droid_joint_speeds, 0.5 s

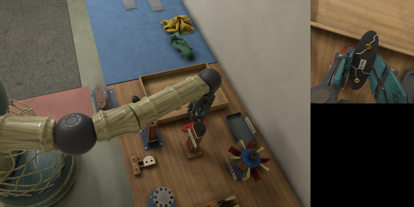R joints 93 7 75 42 103 82 -72, 1007 -15 101, 0 0 -100, 96 28 0, 40. Torso joints 643. Base. Camera 773 -522 983, 5 53 -85, 100 -2 5

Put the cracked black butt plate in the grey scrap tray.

[0.00, 0.00, 0.00, 0.01, 0.00, 0.00, 0.00, 0.72, 0.000, 0.023, 0.000, 0.000]
